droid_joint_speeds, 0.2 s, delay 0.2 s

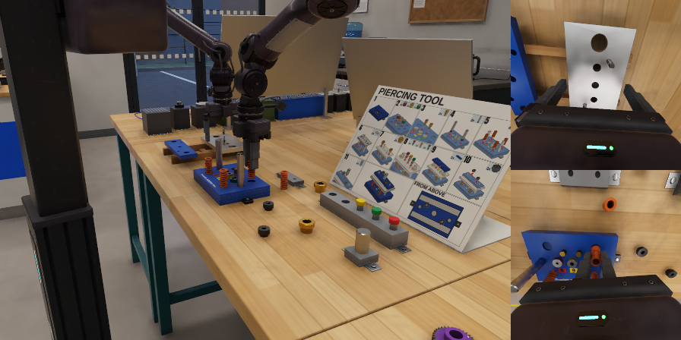R joints 78 27 -114 108 -65 -19 -8, 347 -82 81, 0 0 -100, -4 -100 0, 18. L joints 81 45 -117 82 -56 -3 28, 488 288 58, 0 0 -100, 99 -17 0, 110. Torso joints 907. Base. Camera -219 -888 403, 55 77 -33, 81 -58 -1

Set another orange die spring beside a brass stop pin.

[-0.05, -0.02, -0.02, -0.07, 0.05, -0.02, -0.05, 0.93, 0.00, 0.00, 0.00, 0.00, 0.00, 0.00, 0.00, 0.00, 0.000, 0.000, 0.000, 0.00]
